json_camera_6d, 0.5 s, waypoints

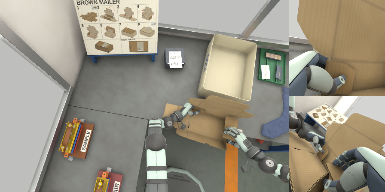R 431 213 902, -41 -6 91, -33 -92 -21, 39, tips 13 18 104, 18 66 105, 3 74 105, -10 74 102. L 313 82 992, 93 17 31, -19 98 3, 2, tips 14 -35 101, 17 -51 106, 4 -48 105, -10 -45 102. Base. Camera 1827, 0 -33 -94
{"right": {"position": [0.431, 0.213, 0.902], "rotation": [-0.853, 0.383, -0.356, -0.328, -0.922, -0.206], "gripper": 0.039, "thumb": [0.013, 0.018, 0.104], "index": [0.018, 0.066, 0.105], "middle": [0.003, 0.074, 0.105], "ring": [-0.010, 0.074, 0.102]}, "left": {"position": [0.313, 0.082, 0.992], "rotation": [0.300, 0.089, -0.950, -0.193, 0.981, 0.031], "gripper": 0.002, "thumb": [0.014, -0.035, 0.101], "index": [0.017, -0.051, 0.106], "middle": [0.004, -0.048, 0.105], "ring": [-0.010, -0.045, 0.102]}, "base": [0.000, 0.000, 0.000]}

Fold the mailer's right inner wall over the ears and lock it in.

{"right": {"position": [0.438, 0.215, 0.900], "rotation": [-0.829, 0.273, -0.489, -0.133, -0.944, -0.302], "gripper": 0.056, "thumb": [0.013, 0.005, 0.104], "index": [0.018, 0.073, 0.105], "middle": [0.003, 0.073, 0.105], "ring": [-0.010, 0.074, 0.102]}, "left": {"position": [0.314, 0.085, 0.995], "rotation": [0.304, 0.088, -0.949, -0.195, 0.980, 0.029], "gripper": 0.000, "thumb": [0.011, -0.045, 0.097], "index": [0.018, -0.039, 0.102], "middle": [0.004, -0.042, 0.102], "ring": [-0.010, -0.044, 0.101]}, "base": [0.000, 0.000, 0.000]}
